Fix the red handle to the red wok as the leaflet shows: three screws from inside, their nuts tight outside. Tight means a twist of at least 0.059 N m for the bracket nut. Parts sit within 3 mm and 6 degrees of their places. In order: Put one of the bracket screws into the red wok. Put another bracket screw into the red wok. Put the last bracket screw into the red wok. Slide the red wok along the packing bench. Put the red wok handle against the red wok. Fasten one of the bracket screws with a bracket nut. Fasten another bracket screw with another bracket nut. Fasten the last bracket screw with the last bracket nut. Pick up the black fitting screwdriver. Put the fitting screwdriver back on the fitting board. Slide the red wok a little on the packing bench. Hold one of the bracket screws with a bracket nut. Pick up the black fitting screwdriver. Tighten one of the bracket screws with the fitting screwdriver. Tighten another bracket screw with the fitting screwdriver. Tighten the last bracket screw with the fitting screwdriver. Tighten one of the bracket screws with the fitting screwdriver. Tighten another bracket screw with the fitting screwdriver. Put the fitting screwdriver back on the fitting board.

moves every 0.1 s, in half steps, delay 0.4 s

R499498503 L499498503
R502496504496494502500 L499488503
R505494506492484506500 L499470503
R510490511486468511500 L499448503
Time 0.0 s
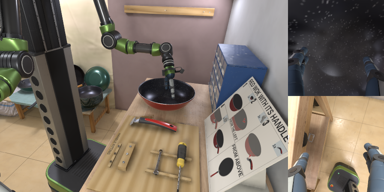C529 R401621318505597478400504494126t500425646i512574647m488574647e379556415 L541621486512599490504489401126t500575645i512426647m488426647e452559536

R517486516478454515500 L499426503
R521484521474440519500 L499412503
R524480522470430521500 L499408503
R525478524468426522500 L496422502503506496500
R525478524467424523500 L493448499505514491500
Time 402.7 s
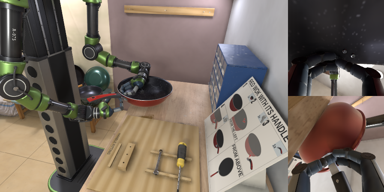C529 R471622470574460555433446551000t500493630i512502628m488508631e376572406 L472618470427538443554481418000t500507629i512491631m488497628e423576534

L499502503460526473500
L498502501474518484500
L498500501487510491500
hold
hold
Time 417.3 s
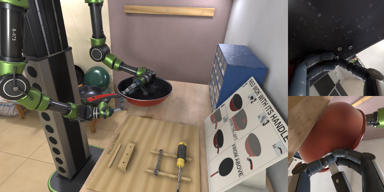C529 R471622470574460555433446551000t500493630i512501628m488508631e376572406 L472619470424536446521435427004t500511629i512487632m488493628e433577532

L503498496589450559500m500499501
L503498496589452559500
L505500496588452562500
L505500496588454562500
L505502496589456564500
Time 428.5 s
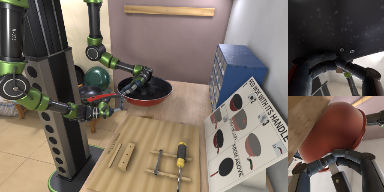C529 R471622470574460555433446551000t500493630i512501628m488509631e376572406 L472619470426537444535450421000t500507629i512491631m488497628e427577533

L496500502487510491500
hold
hold
hold
Lt500495497i500507496
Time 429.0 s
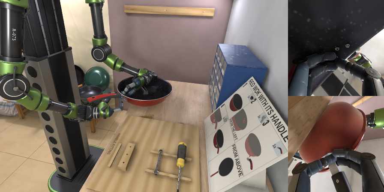C529 R471622470574460555433446551000t500493630i512502628m488509631e376572406 L472619470424537447508424436000t500507629i512491631m488498628e436577531

Lt500498499i500502499m500501500
Lt500501500i500499500m500499500
L496500502504498503500t500502500i500498500m500498500
L499498503514490511500t500504500i500496500m500496500
L502496504528480522500t500504500m500494500
L504494503549468536500i500498500m500494501
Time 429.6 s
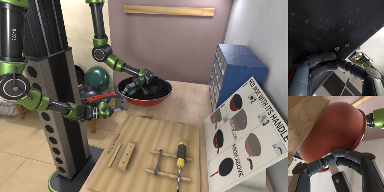C529 R471622470574460555433446551000t500493630i512502628m488509631e376572406 L472619470423537447506423437000t500507629i512491631m488498628e437577531

L503494501566456550500t500502501m500495502
L501496497579450558500m500496502
L501496497584446559500
L501496497587446560500t500501500
L503496496587448560500
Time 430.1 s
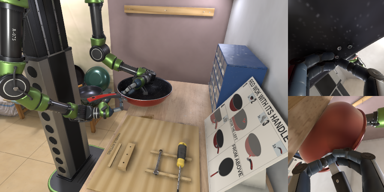C529 R471622470574460555433446551000t500493630i512501628m488509631e376572406 L472619471424536446519433428004t500512629i512488631m488492628e433577532

L502498495588450562500
L504498494588452562500
L505500496589452564500
L505500496589454564500
L505502497589454564500
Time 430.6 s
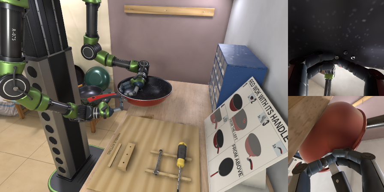C529 R471622470574460555433446551000t500493630i512501628m488509631e376572406 L472618470429539442565505424008t500513629i512488631m488489630e420576535

L505502497589456566500
L505504497588456567500
L505504497586456567500
L504506498580458564500
L502506499569462556500
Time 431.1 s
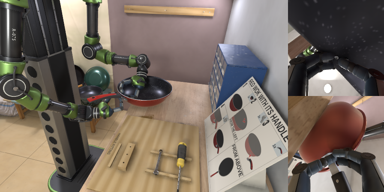C529 R471622470574460555433446551000t500493630i512501628m488509631e376572406 L473619469428542445564571470008t500513629i512488631m488489630e421576537

L499504498548474539500
hold
L498500501
hold
Rm500490494
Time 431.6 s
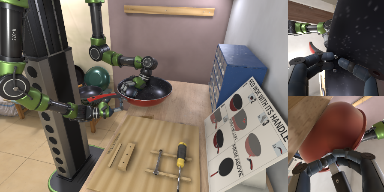C529 R471622470574460555433446551000t500493630i512501628m488509631e376572406 L474620469426540446526591531008t500513629i512488631m488489630e433577533

hold
L498498501t500499499i500501499m500501500
L496498500t500496498i500503498m500503499
L494498501t500495500i500505500m500505500
hold
Lt500497502i500504501m500504501
Li500502500m500501500
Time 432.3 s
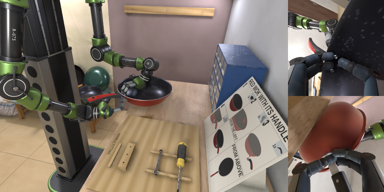C529 R471622470574460555433446551000t500493630i512501628m488509631e376572406 L473620469426539446519590539007t500513629i512488631m488489630e435577532

L498498501496502497500t500498498i500502498m500501499
L497498499491504491500t500495496i500504497m500503498
L497498499481510485500t500494495i500506496m500504497
L497498499473516475500i500506496
L498498501462522467500t500493496i500507496m500503498
L497496499451528459500t500496498i500506497m500501500
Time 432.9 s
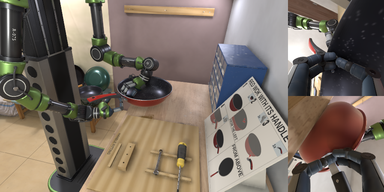C529 R471622470574460555433446551000t500493630i512501628m488509631e376572406 L473620469426539446520590538000t500508630i512492632m488494631e435577532

L496496502443532452500t500498499i500504498m500499501
L496496502436534446500i500505498
L496496502431534444500t500497498
L495496503428534443500t500496497i500506497m500501499
L495498503427534444500t500495497m500502499
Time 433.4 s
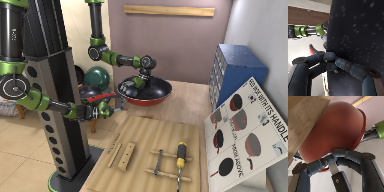C529 R471622470574460555433446551000t500493630i512501628m488509631e376572406 L473620469426541447539591516000t500507628i512491631m488497628e430577534

L495498503427534444500m500501499
L495498503425534445500m500501500
L495500504425534445500t500494496m500502499
L495500504425536445500t500493496i500507496
L495502504426536447500
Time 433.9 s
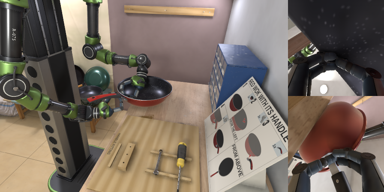C529 R471622470574460555433446551000t500493630i512501628m488509631e376572406 L472619469428543445567565464000t500508629i512492631m488497628e421576537

L495502503424538448500m500502499
L495502503424540448500
L495502503424542448500
L495504504426544449500
L495502504430542452500
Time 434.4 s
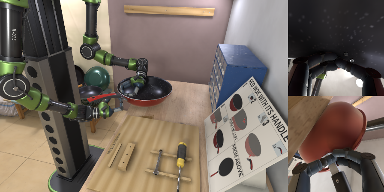C529 R471622470574460555433446551000t500493630i512501628m488509631e376572406 L472618469429541442568516428000t500508629i512492631m488498628e418575536

L497502504436540455500
L496502502446536462500
L496502502456530468500
L496502502469522477500
L496500502482514486500
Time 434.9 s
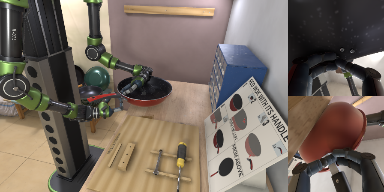C529 R471622470574460555433446551000t500493630i512501628m488509631e376572406 L472619470426537443536450421000t500508629i512492631m488498628e428577533

hold
hold
hold
L496500502500500500500
Lt500495497i500506497
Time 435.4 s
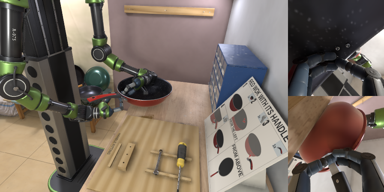C529 R471622470574460555433446551000t500493630i512501628m488509631e376572406 L472619471424537447508424436000t500508629i512492631m488498628e436577531

Lt500498499i500502499m500501500
Lt500501500i500499500m500499500
Lt500502500i500498500m500498500
L498500501501498502500t500504500i500496500m500496500
L499498503511492510500i500495500m500496500
L501496502528482522500t500503500m500496500
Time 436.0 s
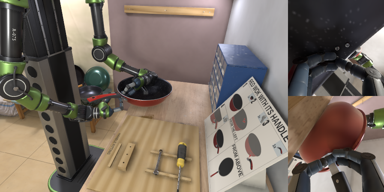C529 R471622470574460555433446551000t500493630i512501628m488509631e376572406 L472619471424537447506423436000t500508629i512492631m488498628e437577531

L503494501549468536500i500499500m500495501
L503494501566456550500m500495501
L500494500579450558500t500501501m500496502
L499496498584446559500
L500496496587446560500m500498501
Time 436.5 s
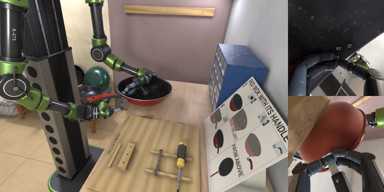C529 R471622470574460555433446551000t500493630i512501628m488509631e376572406 L472619471424537447512427432004t500512629i512488630m488494628e435577532

L502496495587448560500
L505496496588450562500
L505498496588450562500
L505500496588452562500
L505502496589454564500
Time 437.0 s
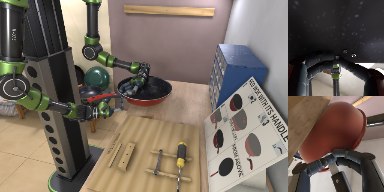C529 R471622470574460555433446551000t500493630i512501628m488509631e376572406 L472618470428538442559490420008t500513630i512488630m488489630e422576534

L505502496589456566500
L505502497589456566500
L505504497588454567500
L505504497586454567500
L502506499580456564500
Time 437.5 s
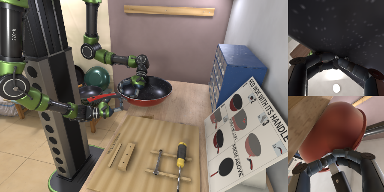C529 R471622470574460555433446551000t500493630i512501628m488509631e376572406 L472619469429542444568560458008t500513630i512488630m488488630e419575537

L500506500569462556500
L500504500547474537500
L500502500526486521500
hold
hold
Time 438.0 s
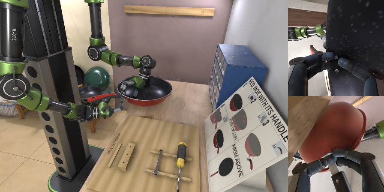C529 R471622470574460555433446551000t500493630i512501628m488509631e376572406 L473620469426540446534592522008t500513630i512488630m488488630e430577534

hold
hold
L496498500t500498499i500501500m500501500
Lt500496498i500502499m500502499
L496498500t500495500i500505500m500505500
Lt500496500
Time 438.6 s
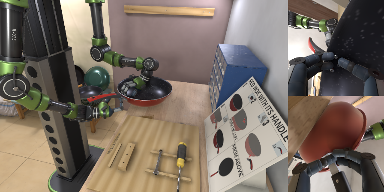C529 R471622470574460555433446551000t500493630i512501628m488509631e376572406 L473620469426539445519590539008t500513630i512488630m488488630e435577532

Lt500496501i500504501m500504501
L498498501499502498500t500497500i500499500m500505500
L497498499493504495500t500498498i500502498m500501499
L497498499486508489500t500496497i500505497m500502498
L497498499477514480500t500496496
L497498499466520472500t500496497i500504498
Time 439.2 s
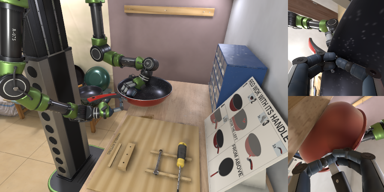C529 R471622470574460555433446551000t500493630i512501628m488509631e376572406 L473620469426539446519590539000t500508629i512491631m488492630e435577532

L497496499456526464500t500497498
L496496500447528455500t500497499i500504498
L496496500440532449500t500496498
L496496502434534445500i500505498m500501500
L495496503430534443500t500495497i500506497m500502499
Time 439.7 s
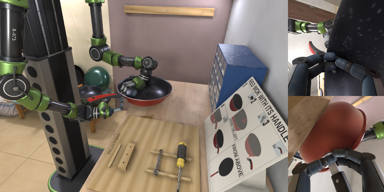C529 R471622470574460555433446551000t500493630i512501628m488509631e376572406 L473620469426540446530591527000t500507628i512491631m488495629e433577533

L495496503427534442500t500494497
L495496503426534443500t500493496i500507496m500502499
L495496503425534445500m500502499
L495496503425534445500
L495498503425536445500t500492495
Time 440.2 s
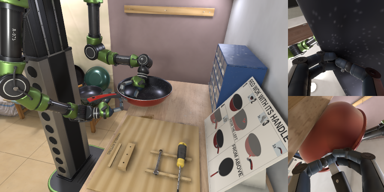C529 R471622470574460555433446551000t500493630i512501628m488509631e376572406 L473619469427542446558581486000t500507629i512491631m488495629e424576537

L495498503425538445500
L493500503424538448500
L493500503424540448500
L495500504425540450500
L495502504426542449500
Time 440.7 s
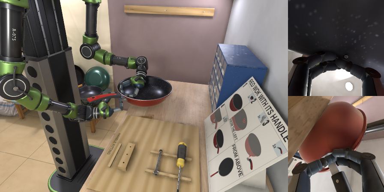C529 R471622470574460555433446551000t500493630i512501628m488509631e376572406 L472619469430541442570528435000t500508629i512492631m488497628e418575537

L495502504426544449500
L495502504433542453500
L495502504440538458500
L495502504450532464500
L497500504462526472500
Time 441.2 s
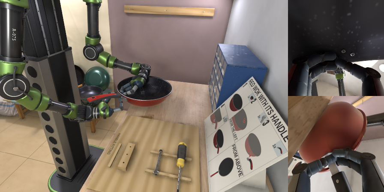C529 R471622470574460555433447551000t500493630i512501628m488509631e376572406 L472619470428538442551473418000t500507629i512491631m488497628e424576534

L497500504475518481500
hold
hold
hold
hold
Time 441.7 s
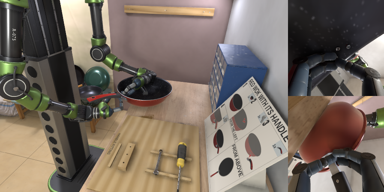C529 R471622470573460555433446551000t500493630i512502628m488509631e376572406 L472619470424537446513427433000t500507629i512492630m488497628e435577532

Lt500494496i500506497
Lt500498499i500502499
Lt500501500i500499500m500499500
L497500504501498502500t500502500i500498500m500498500
L500498504504496505500t500504500i500496500m500496500
L503494507508494507500t500505500i500494500m500495500
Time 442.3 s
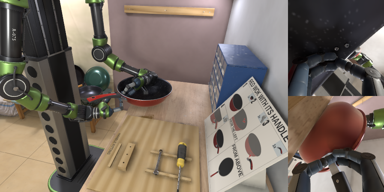C529 R471622470573460555433446551000t500493630i512502628m488509631e376572406 L472619470424537447507423437000t500507629i512492630m488497628e437577531

L515486513513492509500t500505500m500493501
L524476517517490512500i500498501m500494502
L528464517527484520500t500502501
L526452512539476530500
L523446507548470539500i500501500
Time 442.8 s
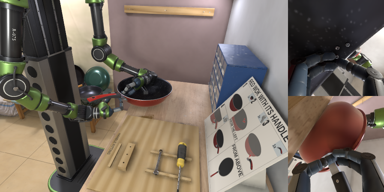C529 R471622470574460555433446551000t500493630i512502628m488509631e376572406 L472619471424537446509424435002t500510629i512489630m488494628e436577531

L522444505551468542500m500499501
L521442503554466543500
L521442503554466543500
L523440502554464543500
L521442503554466543500
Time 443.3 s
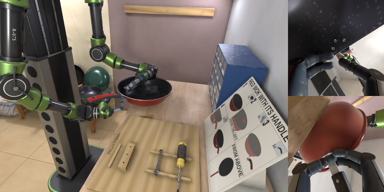C529 R471622470574460555433446551000t500493630i512501628m488509631e376572406 L477612473425536445528442423010t500514630i512487631m488488630e432577532

L521442501553466541500
L521446501550468538500
L513462500535476527500
L507478501
hold
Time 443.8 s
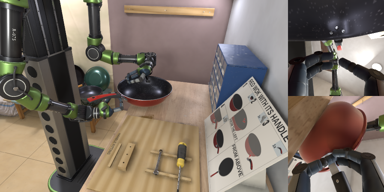C529 R471622470574460555433446551000t500493630i512501628m488509631e376572406 L482600474428536441558486420010t500514630i512487631m488487631e426577533

hold
hold
hold
Lt500503502i500497502m500497502
Lt500516512i500485511m500485511
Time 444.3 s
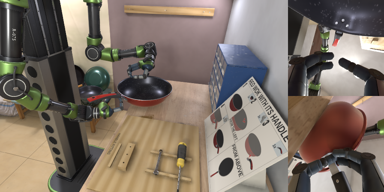C529 R471622470574460555433446551000t500493630i512501628m488509631e376572406 L485593474430537439570515430010t500514630i512487631m488487631e426577533

Lt500538518i500463518m500463518
Lt500552514i500450514m500450514
Lt500545505i500454505m500454505
hold
Rt500506496 Lt500512497i500486497m500486497
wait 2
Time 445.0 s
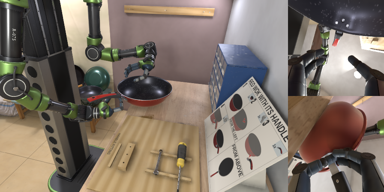C529 R471622470574460555433446551000t500493630i512501628m488509631e376572406 L485593474430537439570515430056t500537645i512465646m488465646e426577533

L498494501t500492500i500508500m500508500
L499490498t500488500i500512500m500512500
L507488488493500495500t500488500i500512500m500512500
L516490472485500487500t500490499i500510499m500511499
L528492449473498477500t500489500i500511500m500512500
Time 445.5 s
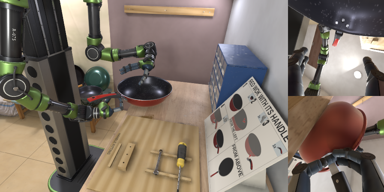C529 R471622470574460555433446551000t500493630i512501628m488509631e376572406 L485593474430537439570515430126t500575645i512426647m488427646e426577533

L538492426465498468500t500489500i500511500m500512500
L544490403456496459500t500488500i500512500m500513500
L545486387450492455500t500489500i500512500m500512500
L546484374450488455500t500489500i500512500m500512500
L544482366451484457500t500488500i500512500m500512500
